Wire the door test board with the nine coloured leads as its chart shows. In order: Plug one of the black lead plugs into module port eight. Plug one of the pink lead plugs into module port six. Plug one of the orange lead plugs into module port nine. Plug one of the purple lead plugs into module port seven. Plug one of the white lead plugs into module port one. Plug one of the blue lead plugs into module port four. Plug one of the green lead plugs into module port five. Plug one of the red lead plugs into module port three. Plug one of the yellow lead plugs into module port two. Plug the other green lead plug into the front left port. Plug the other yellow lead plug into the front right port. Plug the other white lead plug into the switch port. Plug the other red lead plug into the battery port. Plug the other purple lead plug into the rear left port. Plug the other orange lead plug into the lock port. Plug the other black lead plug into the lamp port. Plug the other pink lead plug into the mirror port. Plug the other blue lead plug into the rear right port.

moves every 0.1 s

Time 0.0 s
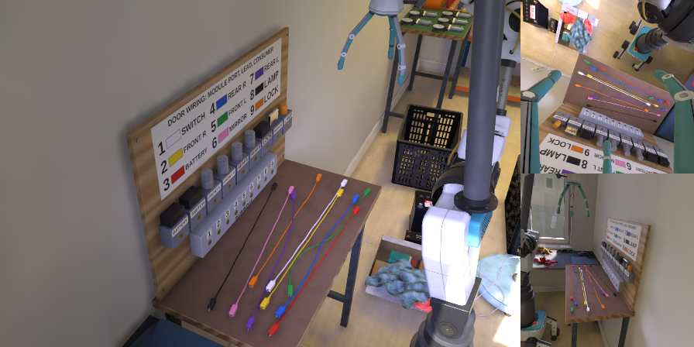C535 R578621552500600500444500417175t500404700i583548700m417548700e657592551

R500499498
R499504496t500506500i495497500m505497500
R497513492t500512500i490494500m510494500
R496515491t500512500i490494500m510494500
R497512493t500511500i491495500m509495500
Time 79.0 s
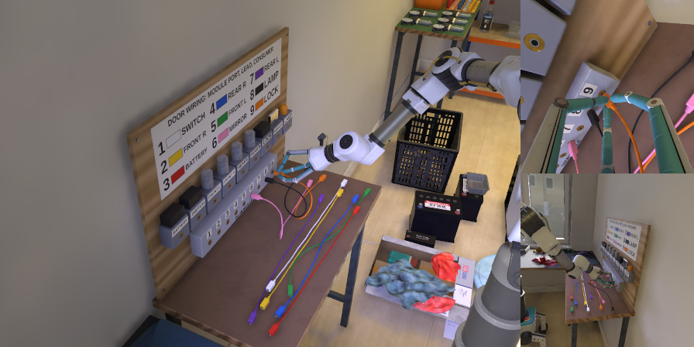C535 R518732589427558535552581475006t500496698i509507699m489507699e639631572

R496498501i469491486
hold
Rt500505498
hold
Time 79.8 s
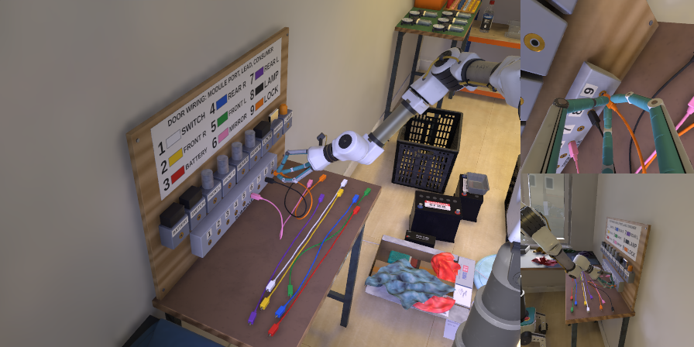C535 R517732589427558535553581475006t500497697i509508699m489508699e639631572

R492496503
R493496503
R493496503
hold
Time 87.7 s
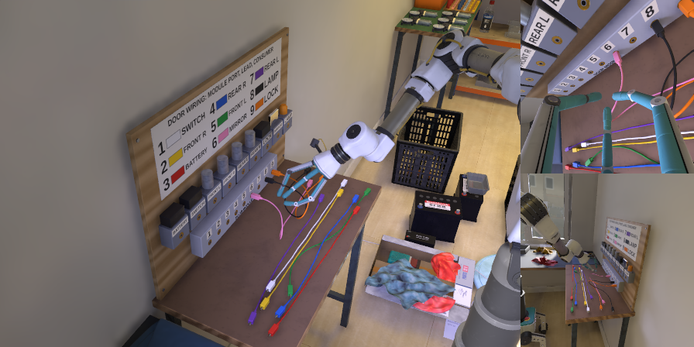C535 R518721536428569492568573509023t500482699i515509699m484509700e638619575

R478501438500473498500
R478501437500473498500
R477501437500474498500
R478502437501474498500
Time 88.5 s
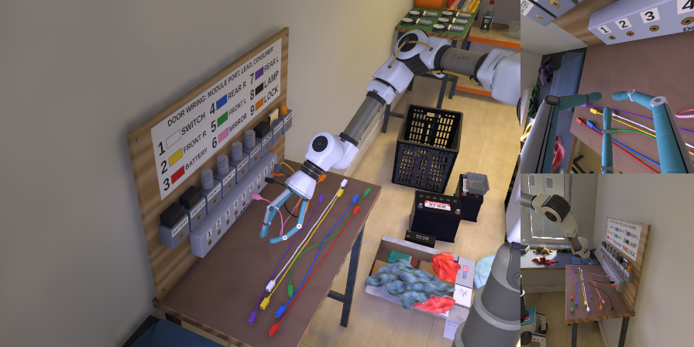C535 R505723498445572458557570544023t500482699i515509699m484509700e608616565

R477502437502473498500
R476501436502474499500
R476502435502474499500
R476502435502474499500
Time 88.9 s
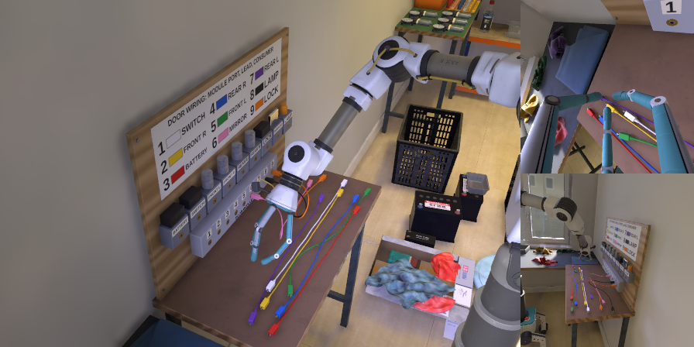C535 R499724478460574446543568560023t500482699i515509699m484509700e591616553

R476503436502474499500
R477507439502474499500e458524445
R480513445502476499500e466534445
R487520461501482499500
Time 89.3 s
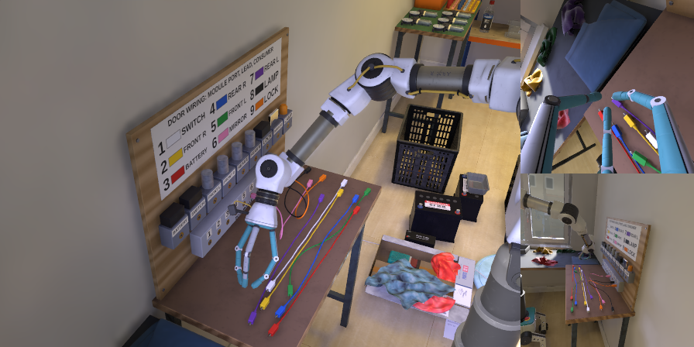C535 R492727457479575438523566572023t500482699i515509699m484509700e577622537

R493522477501489499500
R498518491
hold
hold
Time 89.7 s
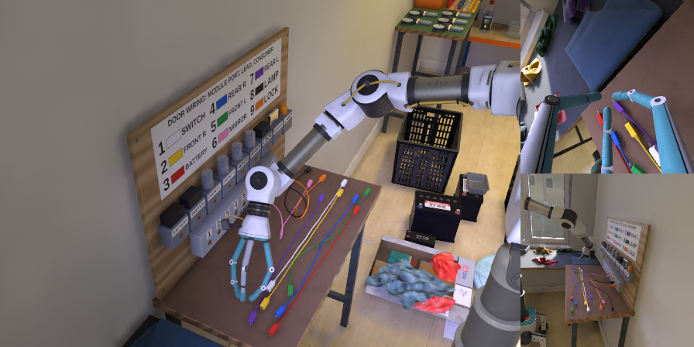C535 R491732453484576437519565573023t500482699i515509699m484509700e574630528

hold
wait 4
R501500499500499500500
hold
hold
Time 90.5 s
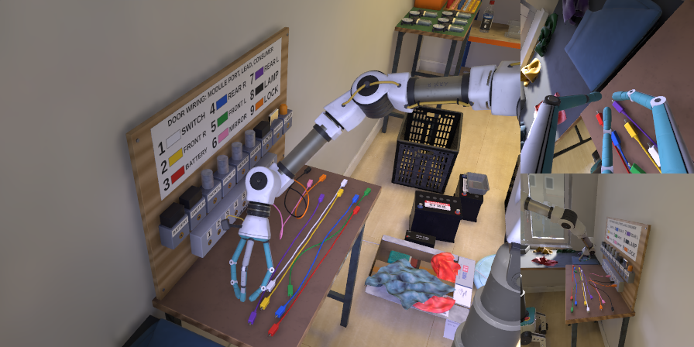C535 R491733453484576437519565574023t500482699i515509699m484509700e574630528

hold
hold
R505508499499502501500
R509517498498504501500
R513528498496505501500
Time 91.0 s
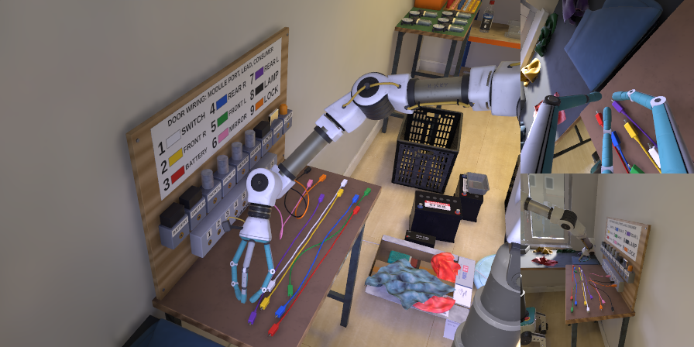C535 R491734453484575436519566573023t500482699i515509699m484509700e575632529

R514532498496506501500
R513532497496505501500
R510529497
R507523498
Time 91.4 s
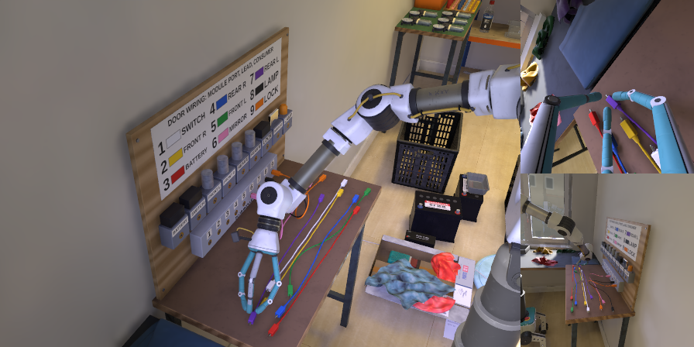C535 R495744452479572434522569569023t500482699i515509699m484509700e579641530

R504517498t500502500i498499500m502498500
R502511499t500504500i496498500m504497500
Rt500504500m504497500
R501503499t500504500i496498500m505498500
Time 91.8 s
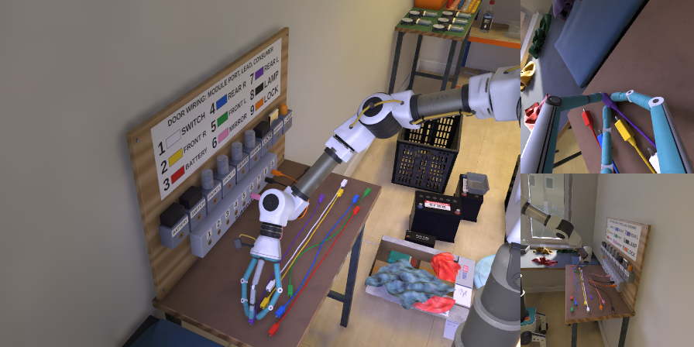C535 R496749452479572434522569568016t500486699i512507699m487506700e580645528

Rt500504500i501501500m501501500
Rt500504500i501501500
Rt500501500
Rt500506498i490495497m511495497
Rt500514494i480490492m520490492
Rt500520491i473486488m527486487
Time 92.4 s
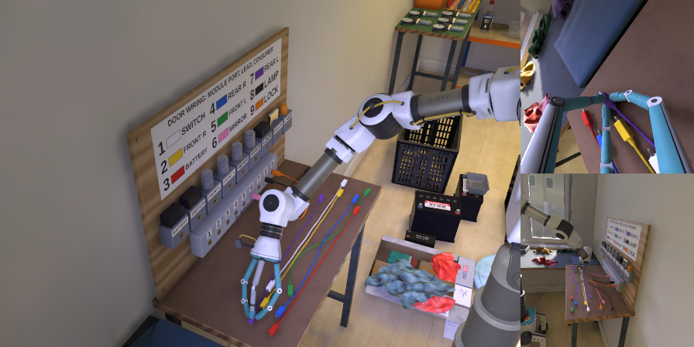C535 R496749452479572434522570568009t500491698i511505699m489504699e581646528

hold
R501501499t500516494
Rt500514495i474488488m527487487
Rt500513496
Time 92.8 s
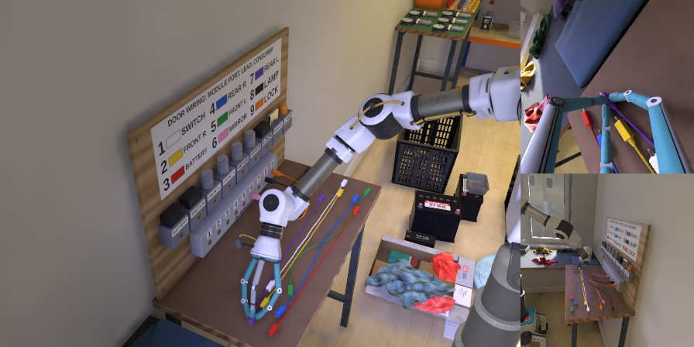C535 R496749452478572434522570568006t500494696i511504699m489504699e581646528

R501500499
R500489501501502500500
R499474504501503500500i473489488m528489488
R498455510500508500500e502462530
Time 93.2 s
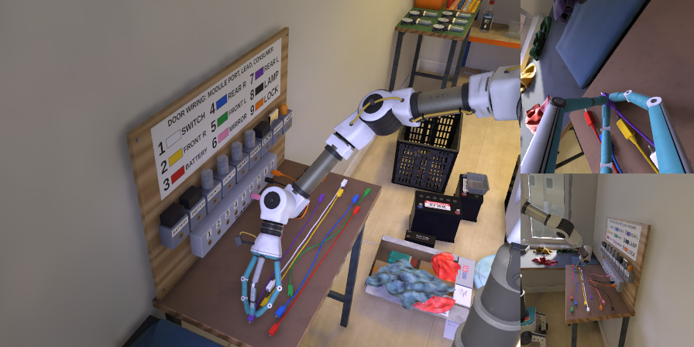C535 R496746453477572435524569568006t500495697i510504699m490504699e581644530

R497440517499512501500
R501438527499517501500t500511496i472489487m529488486
R506444535499522501500
R511458542498524501500
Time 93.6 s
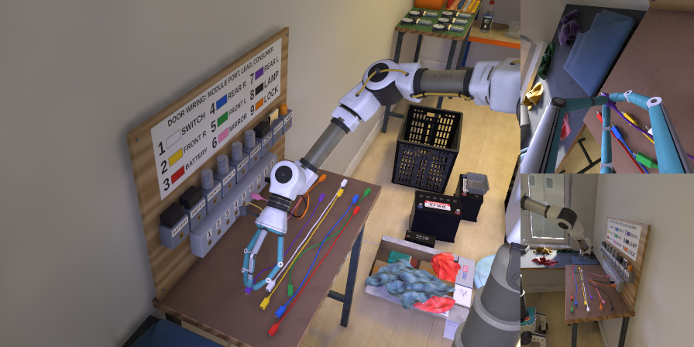C535 R495728462465571440535570562006t500495697i510505699m490504699e584628543

R516472545498526501500
R518482547498526501500i471490487m530489486
R519487547498527501500
R520490547498527501500
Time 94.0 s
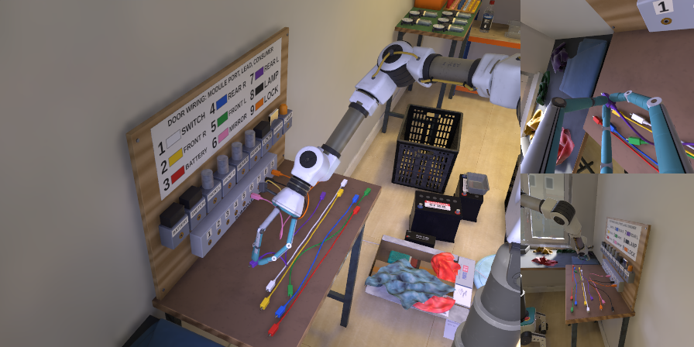C535 R499722478448570450550572548006t500495697i510505699m489504699e595621556

R520491547499527501500t500510497i472491488m530490487
R520491548499526502500
R520491547499526502500e536496522
R519491547499527502500e540500522
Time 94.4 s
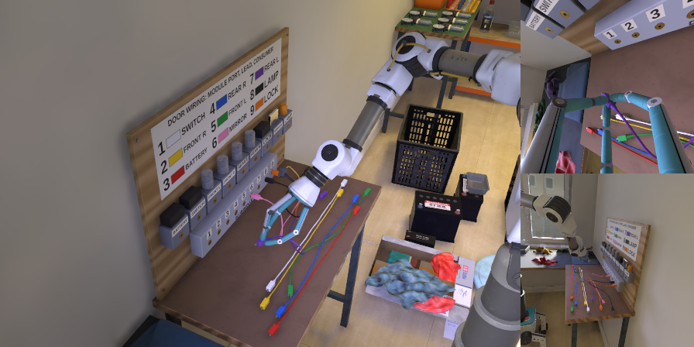C535 R504719494435568466560573531006t500495697i510505699m490505699e606617564

R519491547499527502500i471491487m530491486e540507519
R519492547500527502500e544513518
R519491547500527502500t500509497e545520515
R519492547500527502500e542520512
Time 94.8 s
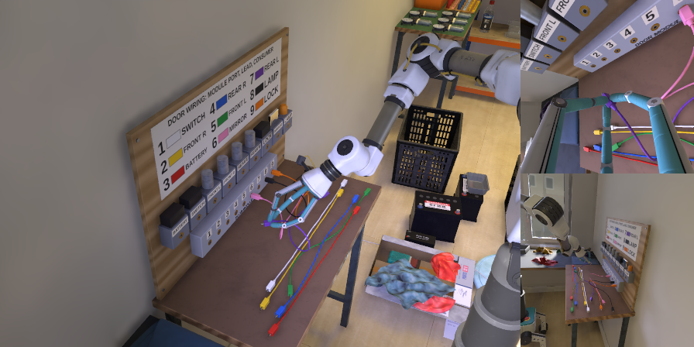C535 R509717510427566486565575512006t500495697i510506699m490505699e619620569

R518493548500527501500e537518509
R517498551501527502500e530513507
R516503554501527502500
R514512558501526502500t500508497i471492487m531492486
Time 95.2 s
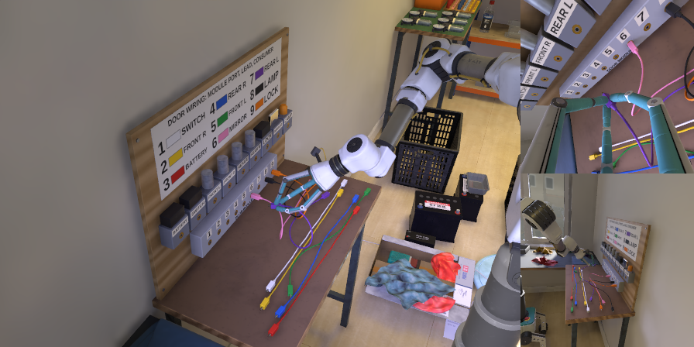C535 R514716525425565505565576496006t500495697i510506699m490505699e629624572

R512519561500526502500
R509527564500524502500
R504530564501523502500t500507498i470492487
R495530561501520501500
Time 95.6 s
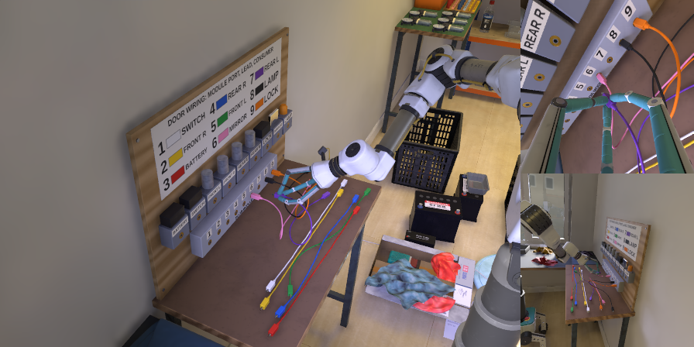C535 R517725549428564527560577478006t500495697i510506699m490506699e633629572

R486526556501517501500t500506498e486514492
R479519543e482509492
R477512529
R483505515
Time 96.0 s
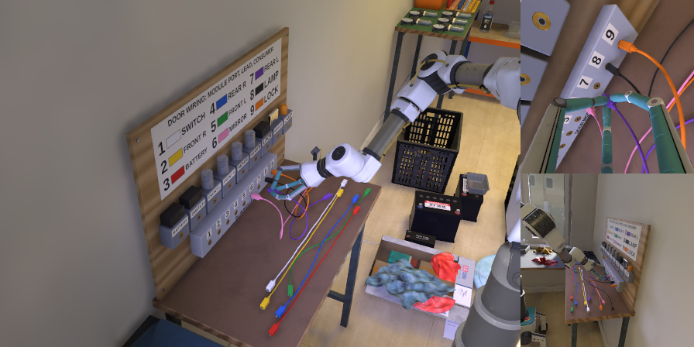C535 R511731563431563535556577471006t500495697i510506699m490506699e628632569

R490501506t500506498
hold
Rt500505499m532492486
hold
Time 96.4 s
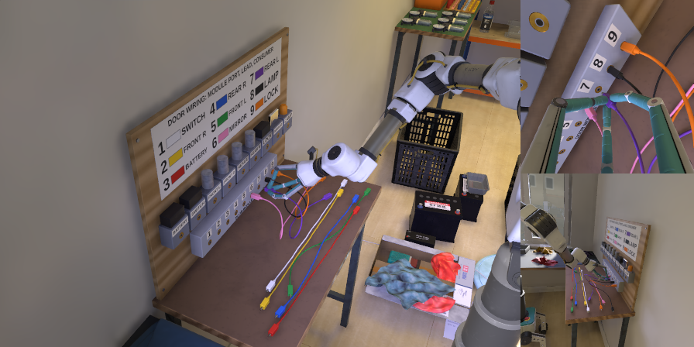C535 R509732564431563535556577471006t500495698i510506699m490506699e626633569

Ri469493486
Rt500505498
hold
R499500500502500502500
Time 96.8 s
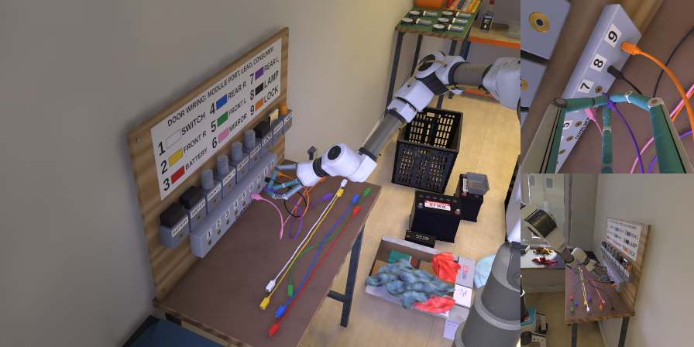C535 R509732564431563535556577471006t500495697i510506699m490506699e626633569

R498501501502499504500m532493485
R498501500502498504500
R499500500t500504499
R497499501
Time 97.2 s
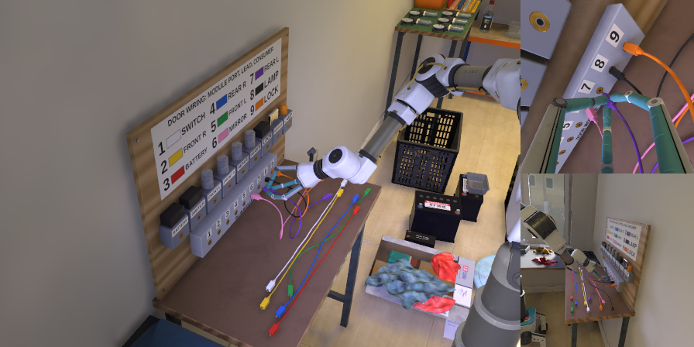C535 R508732565428560535554580473006t500495698i510506699m490506699e627635568

R494498503
R492498503
R492498503
R493499502
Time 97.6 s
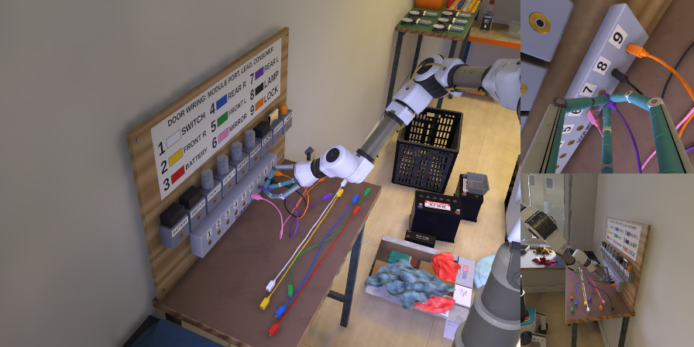C535 R506732566428560535554580473006t500495698i510506699m490506699e626635568

R494498502
hold
hold
R497498501
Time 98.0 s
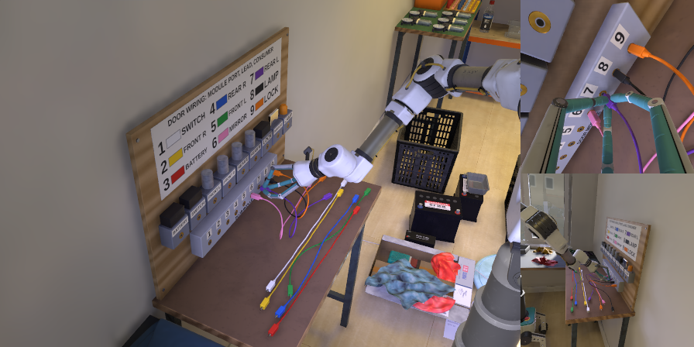C535 R505732566428560535554580473007t500496697i510507699m490507699e625635568

hold
hold
hold
R496497501
R494496502
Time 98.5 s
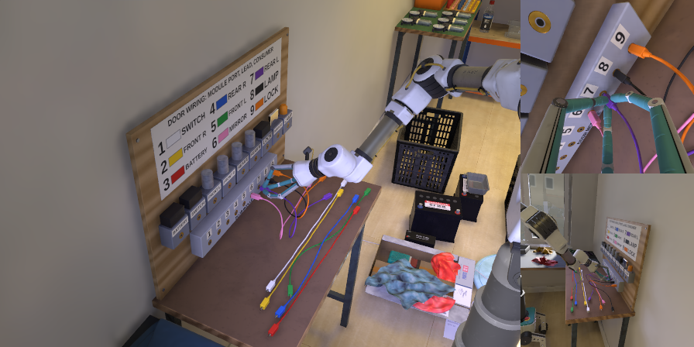C535 R505732567428560535554580473007t500496697i510507699m490507699e625635568

R493495503
R492495504
R492495504
R492496504
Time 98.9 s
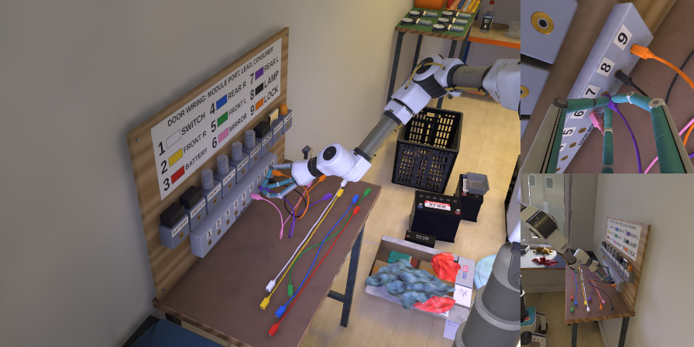C535 R504732567429561535554580473007t500498697i510509698m490509699e624635567

R492496504
hold
hold
R496497502m532490486
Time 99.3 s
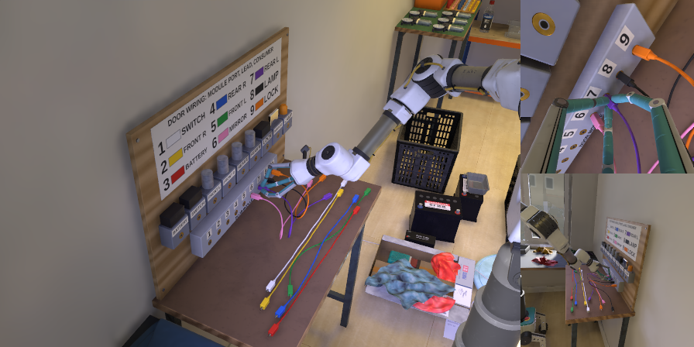C535 R503732567429561535554580473007t500498697i510509698m490509699e624635567

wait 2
R498497501t500501500i484495494m517495494
R502496499t500501500i500500501m500500501
R508488497500499500500t500499500i501500500m499500500
R518479495500497500500t500498500i501500500m499500500
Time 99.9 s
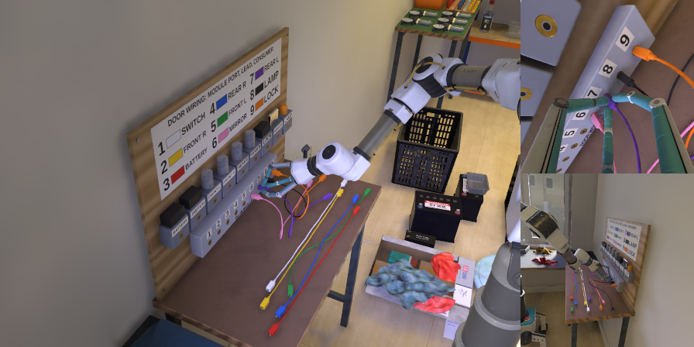C535 R504731567428560535554580473010t500498697i512510700m488510700e625634568

R536472495500491499500t500497500i501501499m499501499
R553470497500484498500t500496500i502502500m499501499
R560475504499479498500t500490501i504501500m497501500
R557482511499476498500t500490502i502499501m498499501
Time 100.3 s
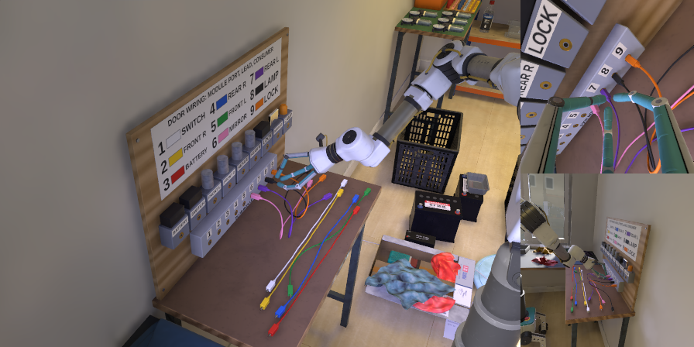C535 R518722567425562523559579482019t500489698i515511699m485510699e640627574

R547490515499477498500t500492502i501498501
R536496516500480498500t500496501m500499500
R527498515500482499500i500499500
R522501514500485498500
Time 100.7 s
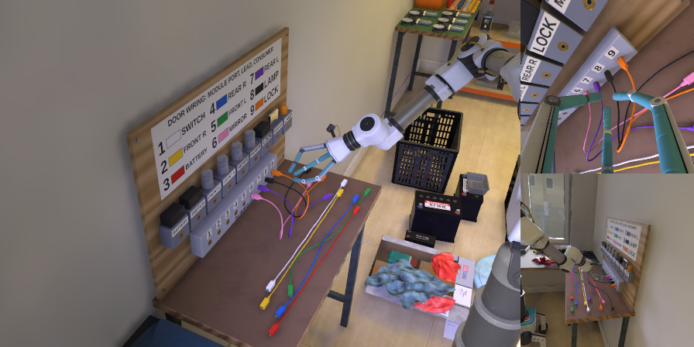C535 R529721570422563506562578495022t500483699i515509700m485509699e657623575

R518502513500488498500
R516501513500490497500
R514499511500492498500t500499501
R512498510501492499500
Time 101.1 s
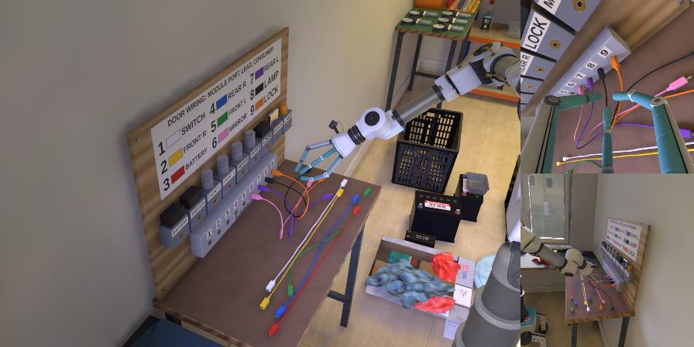C535 R535723574424565498565576502023t500482700i515509700m485509699e666627574

R511498508501492499500
R509497508500492500500
R512498511500490499500
R520500518500485499500
